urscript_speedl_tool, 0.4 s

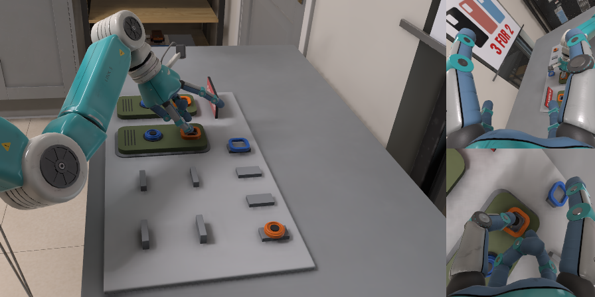R -40 460 779, 57 82 8, 14 0 -99, 23, tips 0 -18 122, 73 0 123, 0 18 123, 17 0 79. L -228 117 1041, 64 7 -77, -77 -4 -64, 126, tips 0 73 123, 73 0 123, 0 -73 123, -73 0 123. Base. Camera 511, 4 55 83, 100 -6 0

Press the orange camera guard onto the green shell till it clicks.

speedl(in_tool([0.041, 0.019, -0.053, 0.05, 0.00, -0.08]), a=5) # right
rq_move(208) # right
set_thumb([0.000, 0.000, 0.000]) # right
set_index([0.000, 0.000, 0.000]) # right
set_middle([0.000, 0.000, 0.000]) # right
set_ring([0.000, 0.000, 0.000]) # right
speedl(in_tool([0.000, 0.000, 0.000, 0.00, 0.00, 0.00]), a=5) # left
rq_move(0) # left
set_thumb([0.000, 0.000, 0.000]) # left
set_index([0.000, 0.000, 0.000]) # left
set_middle([0.000, 0.000, 0.000]) # left
set_ring([0.000, 0.000, 0.000]) # left
set_base([0.000, 0.000, 0.000])
